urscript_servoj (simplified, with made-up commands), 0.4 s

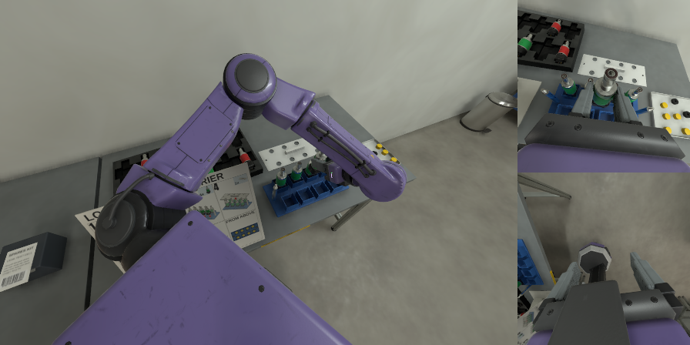R joints 130 75 69 98 -26 -136 93, 459 -419 332, 0 0 -100, -33 -95 0, 94. L joints 112 7 62 96 -51 -135 14, 509 105 208, 38 69 -61, 88 -48 0, 37. Torso joints 824. Base. Head 38 56. Camera 106 44 668, 44 34 -83, 61 -79 0
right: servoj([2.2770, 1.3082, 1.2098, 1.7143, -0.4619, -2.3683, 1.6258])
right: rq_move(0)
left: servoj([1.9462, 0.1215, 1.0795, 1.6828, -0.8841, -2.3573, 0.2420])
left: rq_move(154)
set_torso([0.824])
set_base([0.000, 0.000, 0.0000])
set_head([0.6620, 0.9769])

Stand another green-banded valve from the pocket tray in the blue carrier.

right: servoj([2.3206, 1.3051, 1.1606, 1.7164, -0.4621, -2.3524, 1.6136])
left: servoj([1.6157, -0.1584, 1.1369, 1.0918, -1.1737, -2.2770, -0.0210])
left: rq_move(254)
set_base([0.000, 0.000, 0.0002])
set_head([0.6599, 0.9767])
